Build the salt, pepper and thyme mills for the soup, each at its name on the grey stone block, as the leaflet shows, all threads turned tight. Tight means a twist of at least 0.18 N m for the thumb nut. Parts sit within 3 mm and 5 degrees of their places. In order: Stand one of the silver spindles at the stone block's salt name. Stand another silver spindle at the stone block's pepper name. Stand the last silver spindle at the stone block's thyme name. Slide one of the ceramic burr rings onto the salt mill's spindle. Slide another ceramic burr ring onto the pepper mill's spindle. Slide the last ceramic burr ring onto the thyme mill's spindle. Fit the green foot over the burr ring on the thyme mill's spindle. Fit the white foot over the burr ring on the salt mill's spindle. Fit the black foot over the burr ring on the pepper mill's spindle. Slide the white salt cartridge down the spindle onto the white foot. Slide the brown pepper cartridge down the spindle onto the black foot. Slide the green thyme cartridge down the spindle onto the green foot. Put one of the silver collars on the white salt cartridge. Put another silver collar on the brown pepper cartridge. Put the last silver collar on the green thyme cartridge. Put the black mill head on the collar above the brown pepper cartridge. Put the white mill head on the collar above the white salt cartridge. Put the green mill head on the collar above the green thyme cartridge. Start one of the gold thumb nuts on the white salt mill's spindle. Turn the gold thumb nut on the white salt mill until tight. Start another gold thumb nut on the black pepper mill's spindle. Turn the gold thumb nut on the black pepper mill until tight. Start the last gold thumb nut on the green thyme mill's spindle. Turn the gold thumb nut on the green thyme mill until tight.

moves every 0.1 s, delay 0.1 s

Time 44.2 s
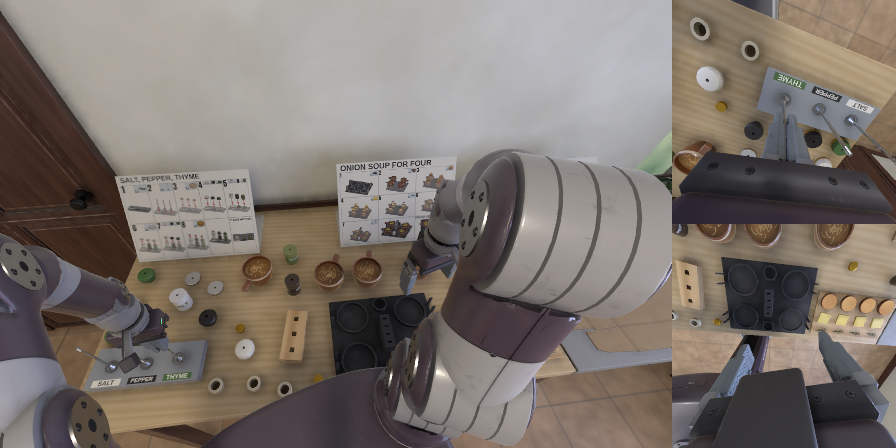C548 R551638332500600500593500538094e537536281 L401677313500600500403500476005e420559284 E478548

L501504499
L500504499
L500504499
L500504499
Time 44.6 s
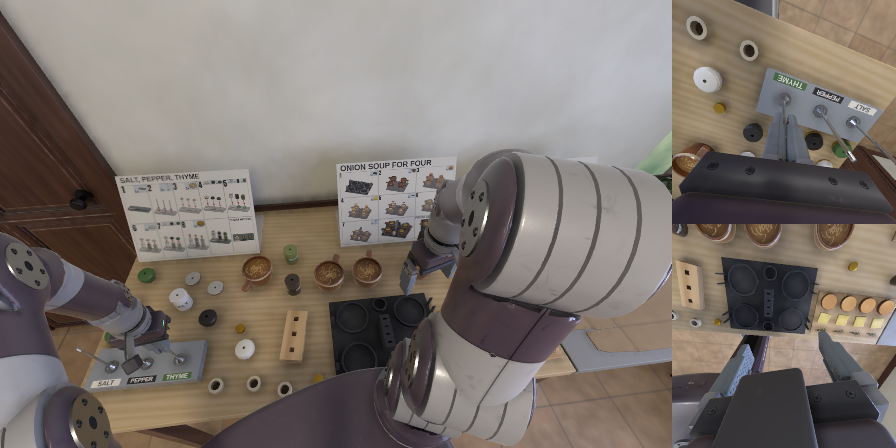C548 R551638332500600500593500538094e537536281 L401680313500600500403500476005e419561285 E478548

L500504499
L500505499
L501504499
L500499499
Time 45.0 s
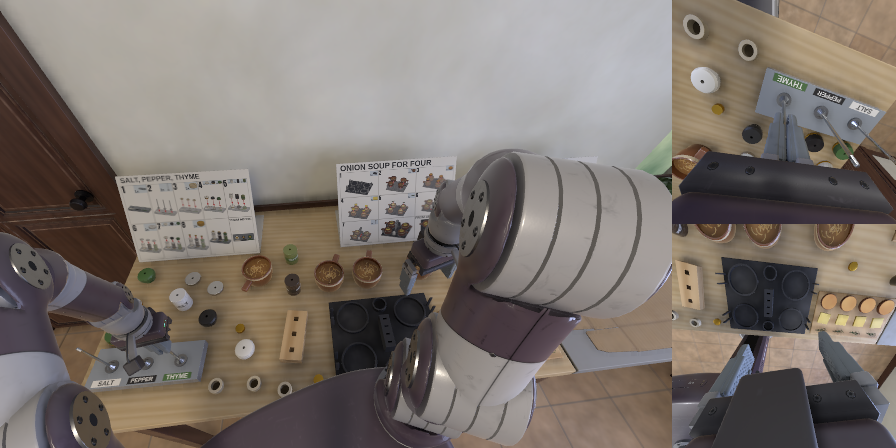C548 R551638332500600500593500538094e537536281 L401681313500600500403500476005e418562286 E478548

hold
hold
hold
L501499499
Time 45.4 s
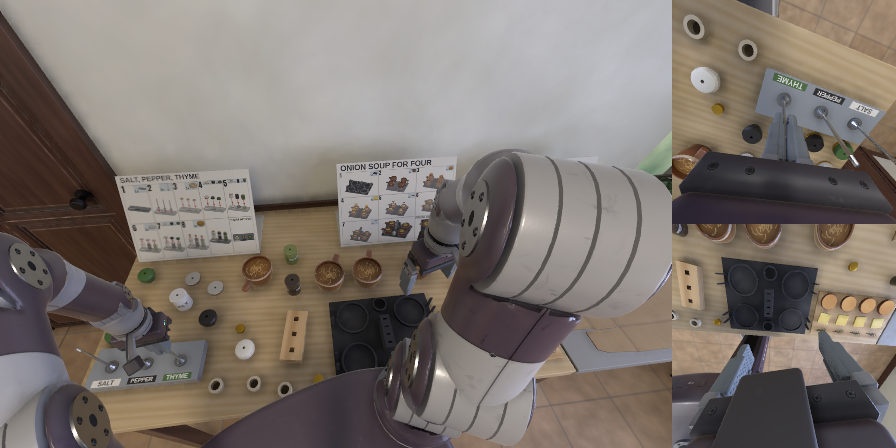C548 R551638332500600500593500538094e537536281 L401681312500600500403500476005e418562286 E478548

hold
L501499499500500500519
hold
hold
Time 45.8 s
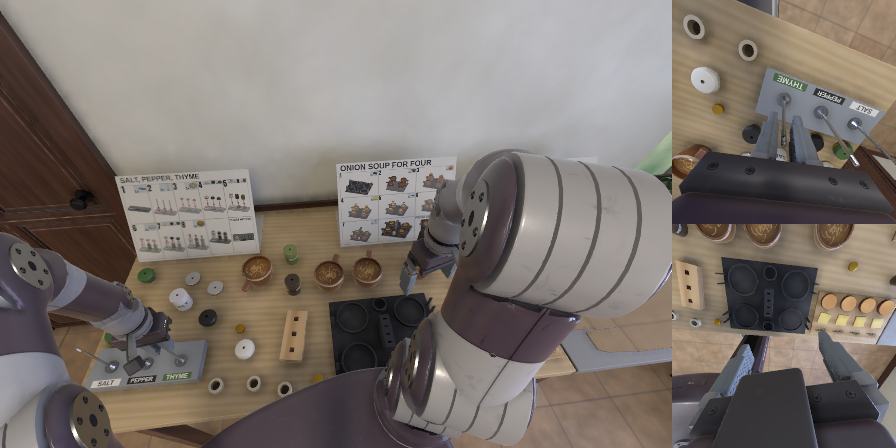C548 R551638332500600500593500538094e537536281 L401681313500600500403500476025e418562286 E478548

hold
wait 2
L500493499
L500484499500500501500
L502471498500499501500
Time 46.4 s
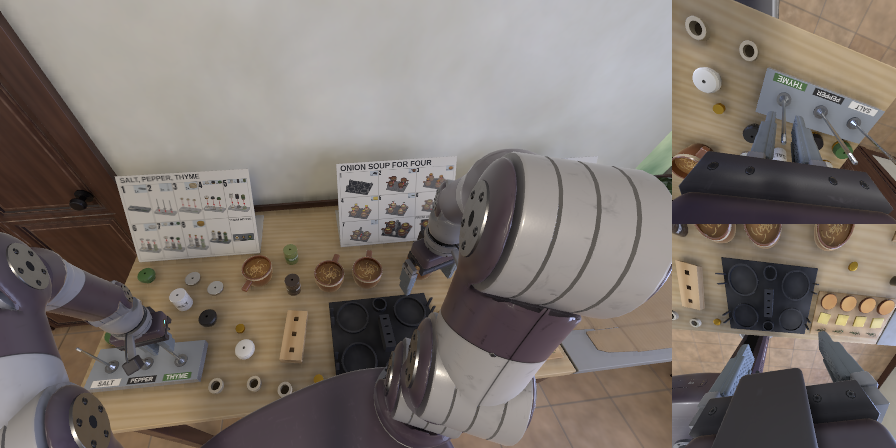C548 R551638332500600500593500538094e537536281 L401679312500600500403500476024e419561286 E478548

L505462496499496500500
L512471491497491499500
L519487487495486497500
L522501485494482497500
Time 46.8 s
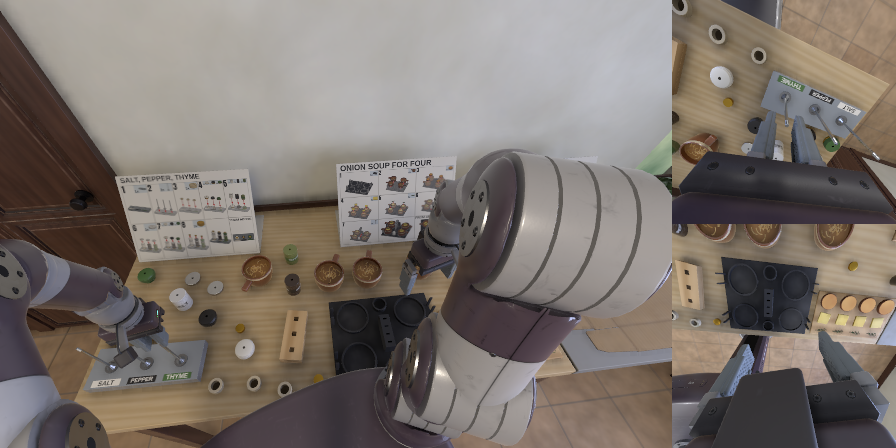C548 R551638332500600500593500538094e537536282 L404667310500600498405499467024e424553279 E478548

L523508484494481496534
L523511484494482496500
L522511485494482496500
L522512485495482496500
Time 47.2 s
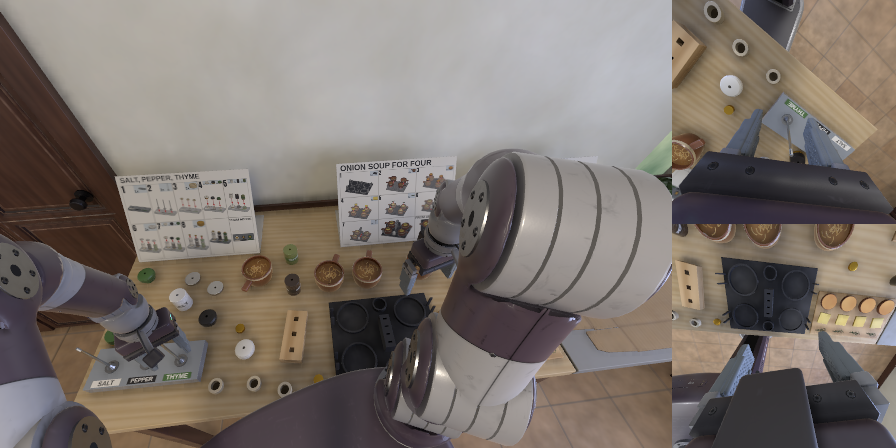C548 R551638332500600500593500538094e537536281 L414670304506599490418499443058e427553280 E478548

L521513486496482495500
L518514488496482495500
L514517491496482494500
L509521494497482494500
